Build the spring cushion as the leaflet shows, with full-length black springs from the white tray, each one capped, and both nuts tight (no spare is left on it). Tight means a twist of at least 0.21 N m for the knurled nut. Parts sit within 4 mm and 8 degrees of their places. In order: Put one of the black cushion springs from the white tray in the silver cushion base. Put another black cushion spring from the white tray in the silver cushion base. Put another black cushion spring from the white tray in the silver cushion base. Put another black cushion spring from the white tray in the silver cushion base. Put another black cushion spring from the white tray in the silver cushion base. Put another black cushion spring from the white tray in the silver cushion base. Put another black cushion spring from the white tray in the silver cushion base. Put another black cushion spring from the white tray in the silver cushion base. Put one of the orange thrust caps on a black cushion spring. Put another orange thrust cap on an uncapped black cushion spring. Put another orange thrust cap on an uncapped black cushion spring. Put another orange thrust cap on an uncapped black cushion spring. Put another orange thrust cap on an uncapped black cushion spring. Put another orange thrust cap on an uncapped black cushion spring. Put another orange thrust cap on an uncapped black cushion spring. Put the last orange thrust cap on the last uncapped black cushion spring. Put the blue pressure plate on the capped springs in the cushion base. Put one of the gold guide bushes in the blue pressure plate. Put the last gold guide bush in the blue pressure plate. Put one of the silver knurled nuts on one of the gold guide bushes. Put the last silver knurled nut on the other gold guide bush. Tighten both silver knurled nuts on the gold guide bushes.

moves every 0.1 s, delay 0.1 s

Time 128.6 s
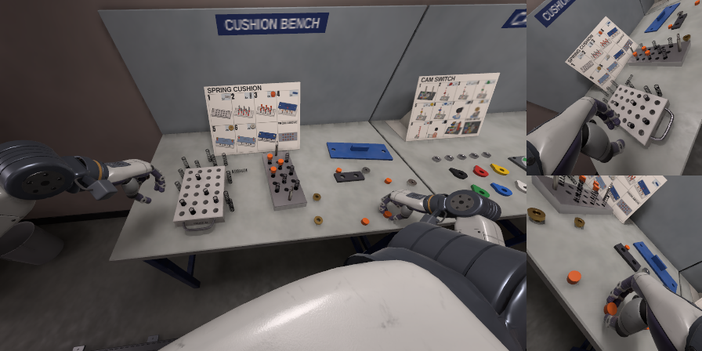C550 R612644324500600500459500591016t515530624i524561626m506561625r490540565l479539559e601613228 L424599316500600500463500407025t515473624i524433625m506433626r490460566l479461559e366575231

R498492502t501511497m500494498r500500497l501500497
R493476505i499495498r500500497
R483465514499500500500l501500498
R470466524498501501500r500500497l500500498
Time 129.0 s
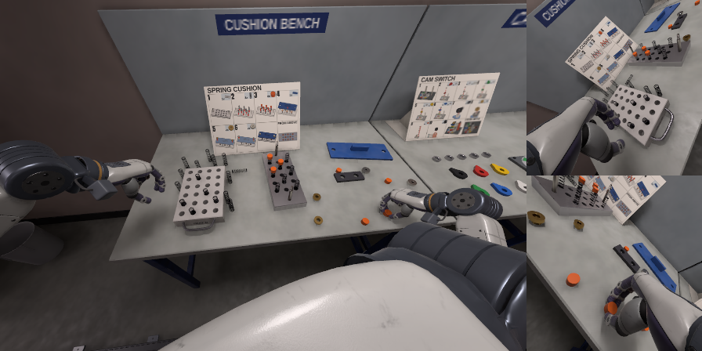C550 R610639325500600500459500591015t515531624i523561625m506561626r490540561l479539555e604612230 L424599316500600500463500407025t515473624i524433625m506433626r490460566l479461559e366575231

R459473532497502501500
R453479536497502502500t500510497r500501497l500500498
R452484537497502501500
R451487538497502502500
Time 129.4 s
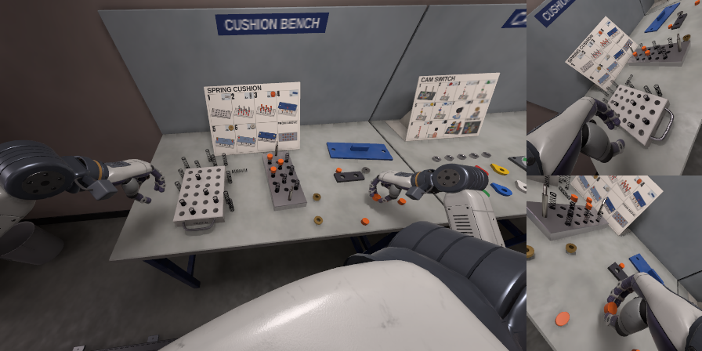C550 R595629337498600496461503592015t515531624i523561625m506561626r490540558l479539553e610611245 L424599316500600500463500407025t515473624i524433625m506433626r490460566l479461559e366575231

R451488538497502502500r500501499l500501499
R450489539497503502500
R451491538497503501500t500512497i499495499r499501499l500501499e501492556
R450493538497502502500t501513496i499494498m500493497r499501499l500501499
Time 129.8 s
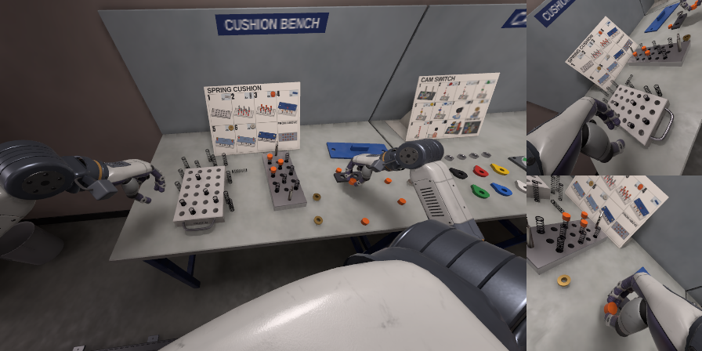C550 R576624352496600492464507593015t515530624i523561625m506561626r490541557l479540552e612608266 L424599316500600500463500407025t515473624i524433625m506433626r490460566l479461559e366575231

R451494538497502502500t501515496i499493498m500492497l500501499
R451494538497502502500r500502499
R451495538497502502500l500501500
R450496539497502502500e472497554
